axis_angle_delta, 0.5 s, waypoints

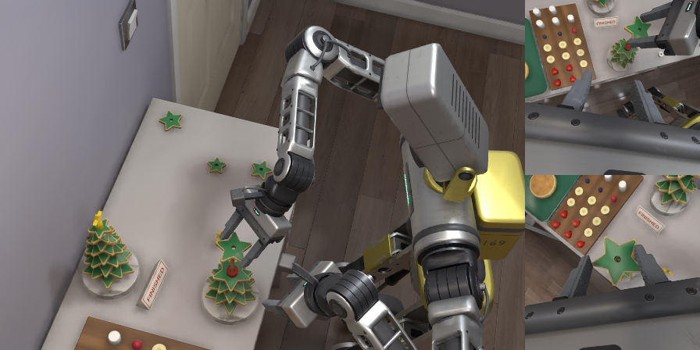R 454 117 253, 48 32 -82, 56 -83 0, 61. L 375 258 359, 43 -38 -82, -66 -75 0, 55. Base. Camera 483 806 1564, -5 -55 -84, -100 0 6

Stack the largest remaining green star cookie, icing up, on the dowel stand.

right position: 0.0 0.0 -3.6; gripper: 6.0
left position: 0.0 0.0 0.0
base: 0.0 0.0 0.0
